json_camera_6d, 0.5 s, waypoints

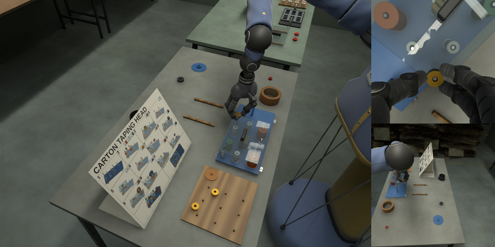R 238 -46 1152, 0 69 72, -97 18 -18, 17, tips 0 -20 176, 15 19 178, -15 20 178. Base. Camera 903, 0 -69 -73
{"arm": {"position": [0.238, -0.046, 1.152], "rotation": [0.251, 0.699, -0.669, -0.968, 0.178, -0.177], "gripper": 0.017, "thumb": [0.000, -0.020, 0.176], "index": [0.015, 0.019, 0.178], "middle": [-0.015, 0.020, 0.178]}, "base": [0.000, 0.000, 0.000]}

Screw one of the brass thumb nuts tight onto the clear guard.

{"arm": {"position": [0.237, -0.047, 1.153], "rotation": [0.665, 0.542, -0.514, -0.747, 0.481, -0.459], "gripper": 0.030, "thumb": [0.000, -0.027, 0.176], "index": [0.015, 0.027, 0.177], "middle": [-0.015, 0.026, 0.178]}, "base": [0.000, 0.000, 0.000]}
